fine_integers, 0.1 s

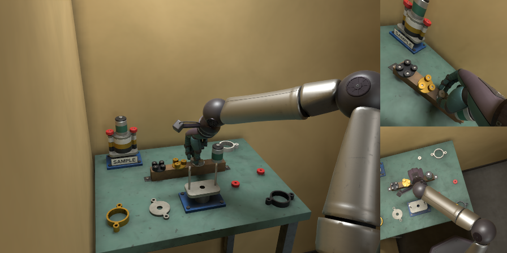R 624 -6 57, 0 0 -100, 100 -9 0, 19, tips 15 30 124, 24 64 126, 6 64 126, -10 41 65, -22 39 58. Base. Camera -135 406 585, 80 -42 -43, -45 -89 2
62389,-564,5703,23193,21171,-13,1932,1494,2990,12417,2371,6416,12571,603,6427,12565,-983,4079,6505,-2161,3934,5850,0,0,0

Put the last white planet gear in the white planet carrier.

62442,-632,6378,23195,21172,-19,1964,1421,3036,12420,2368,6421,12572,683,6370,12548,-982,4074,6627,-2141,3961,5917,4,-8,0
